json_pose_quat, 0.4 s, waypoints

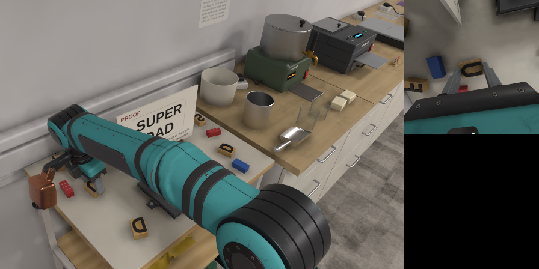R 796 -3 28, 2 -17 -98, -99 -12 0, 50. Camera 149 295 759, 53 -59 -61, -68 -73 11
{"arm": {"position": [0.796, -0.003, 0.028], "rotation": [0.056, 0.746, -0.660, 0.066], "gripper": 0.050}}

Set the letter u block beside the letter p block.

{"arm": {"position": [0.795, -0.004, 0.043], "rotation": [0.058, 0.743, -0.663, 0.064], "gripper": 0.040}}
